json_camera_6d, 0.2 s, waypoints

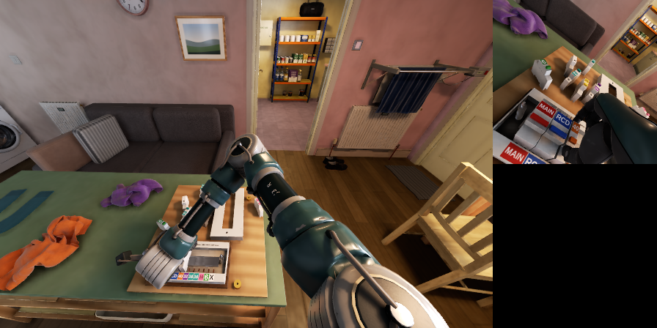R -222 309 572, -7 77 63, 1 -63 78, 23, tips 14 20 124, 14 71 125, 6 45 62, -10 43 56, -22 42 51. Base. Camera 1493, 0 -78 -62
{"arm": {"position": [-0.222, 0.309, 0.572], "rotation": [-0.997, -0.063, -0.040, 0.008, -0.631, 0.776], "gripper": 0.023, "thumb": [0.014, 0.020, 0.124], "index": [0.014, 0.071, 0.125], "middle": [0.006, 0.045, 0.062], "ring": [-0.010, 0.043, 0.056], "little": [-0.022, 0.042, 0.051]}, "base": [0.000, 0.000, 0.000]}

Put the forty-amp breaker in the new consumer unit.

{"arm": {"position": [-0.220, 0.317, 0.577], "rotation": [-0.997, -0.064, -0.039, 0.010, -0.629, 0.777], "gripper": 0.008, "thumb": [0.016, 0.043, 0.118], "index": [0.018, 0.048, 0.118], "middle": [0.006, 0.045, 0.063], "ring": [-0.010, 0.043, 0.056], "little": [-0.022, 0.042, 0.051]}, "base": [0.000, 0.000, 0.000]}
